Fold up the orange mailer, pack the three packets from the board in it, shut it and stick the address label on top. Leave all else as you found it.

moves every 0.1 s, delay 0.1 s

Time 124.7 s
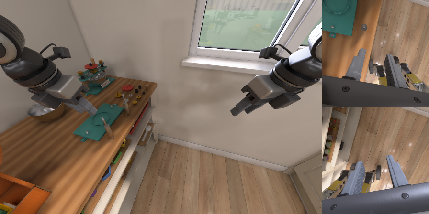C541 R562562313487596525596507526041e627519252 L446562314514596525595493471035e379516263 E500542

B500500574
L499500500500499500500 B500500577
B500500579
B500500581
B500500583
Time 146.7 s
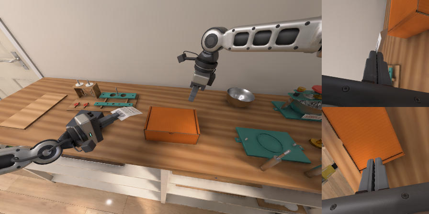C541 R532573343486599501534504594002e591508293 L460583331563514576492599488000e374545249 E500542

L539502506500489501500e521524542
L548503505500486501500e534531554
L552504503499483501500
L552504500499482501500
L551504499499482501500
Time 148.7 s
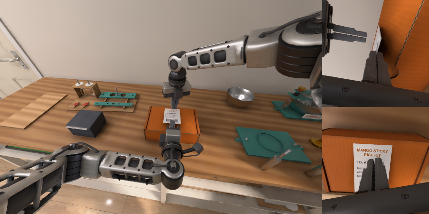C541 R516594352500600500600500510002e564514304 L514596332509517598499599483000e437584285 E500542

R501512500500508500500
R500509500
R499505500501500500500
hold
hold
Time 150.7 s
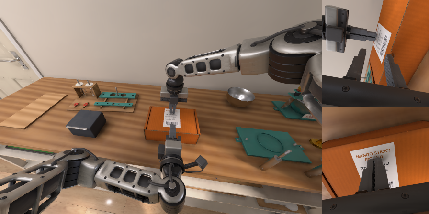C541 R515599348500600501600500492002e565516304 L513593318509518598499598483034e437587282 E500542

R499508491 L497491472e503520473
L498495483e502512482
hold
R500502500
hold
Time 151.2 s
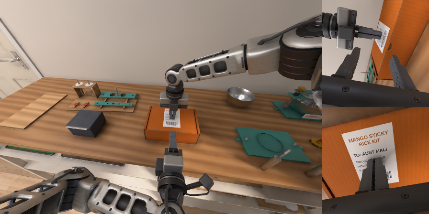C541 R515600343500600501600500492002e567514304 L511589307509518598498598482054e438594272 E500542

hold
hold
L500501500
hold
L500501500
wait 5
R500501500
R500497499
R500494496
R498495484
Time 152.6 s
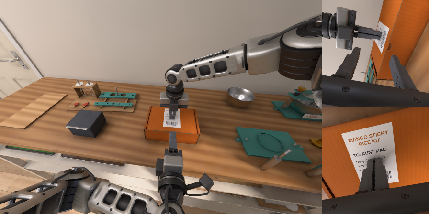C541 R515600342500600500600500492002e567514303 L511590307509518598499598483054e438594272 E500542

R497499473
R499505480
R500508492e499499500
hold
R499502500
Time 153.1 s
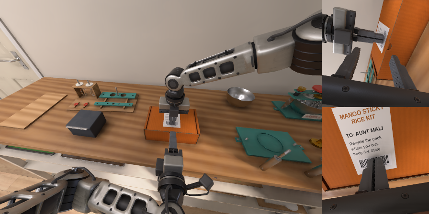C541 R514601334500600501600500492002e569511302 L511590307509517598499598483054e438594272 E500542

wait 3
R499501500
R499497500
R499494500499500500522
hold
R501499501500500500527
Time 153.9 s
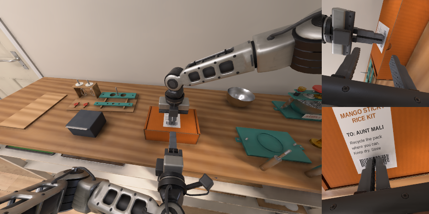C541 R514600334500600500600500492020e569510302 L511590307509518598499598483054e438594272 E500542

R501502501
R500503500
R500505500
R500506500
hold
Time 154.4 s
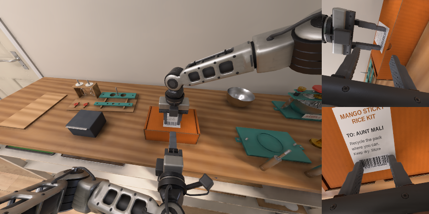C541 R514600334500600500600500492047e569511302 L511590307509517598499598483054e438594272 E500542

R500503500
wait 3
R500502500
R500498501
R500494504
R501494518
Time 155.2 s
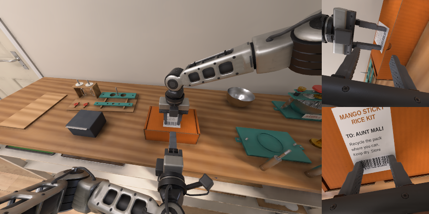C541 R514600334500600500600500492047e569511302 L511590307509518598499598483054e438594272 E500542

R503498529
R502504523
R501508509e495505502
R500505501
R500503500
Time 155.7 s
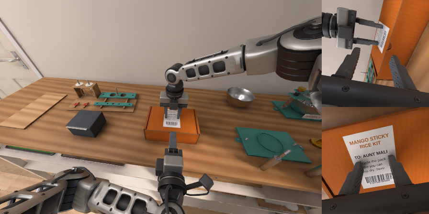C541 R515601344500600500600500492047e566515304 L511590307509517598499598483054e438594272 E500542

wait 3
R500502500
R500498501
R500494504
R502494518
R503498529
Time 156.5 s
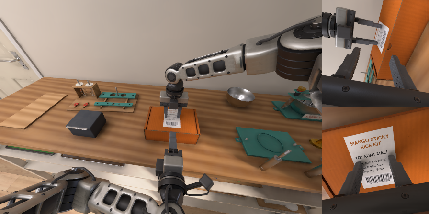C541 R515600344500600500600500492047e566515303 L511590307509518598499598483054e438594272 E500542

R502505522
R500508509
hold
hold
hold
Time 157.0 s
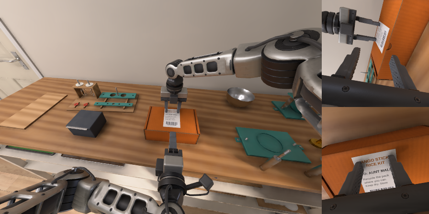C541 R515600353500600500600500492047e563520305 L511590307509517598499598483054e438594272 E500542

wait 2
R501499500500500500500
R503481499
R508462496502499501504e515472492
R520459488504496503500e532465486
R531467481505494504505
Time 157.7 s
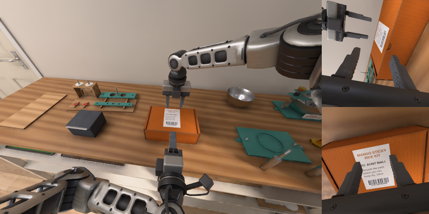C541 R518590352499600502600501493051e566514303 L511590307509518598499598483054e438594272 E500542

R537473478506493504500
R538475477506492505504
R538476476506492505500 L500500500
R535478478506493504500e547492465
R522487487504495502500e527495477
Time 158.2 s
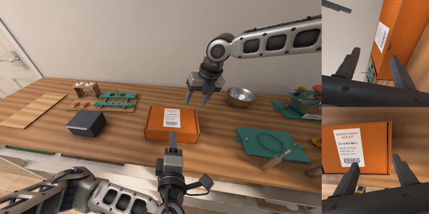C541 R538575339489598514599510508060e594502289 L511590307509517598499598483054e438594272 E500542

R507496496
hold
hold
hold
hold
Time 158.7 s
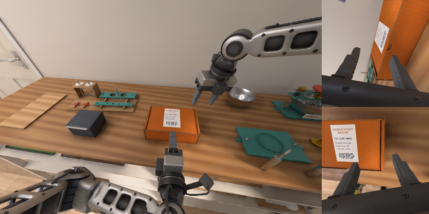C541 R542573337488598515599511511060e601501283 L511590307509517598499598483054e438594272 E500542

R500500500
R501499500
hold
hold
hold
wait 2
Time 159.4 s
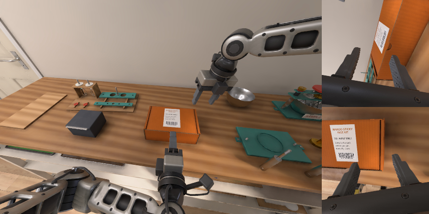C541 R542573337488598515599511511060e601501283 L511590307509518598499598483054e438594272 E500542

hold
hold
hold
hold
hold
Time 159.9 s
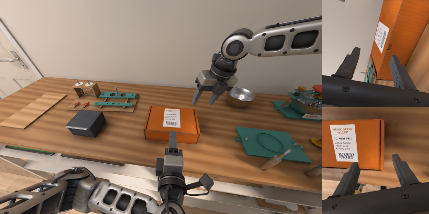C541 R542573337488598515599511511060e601501283 L511590307509518598499598483054e438594272 E500542

done
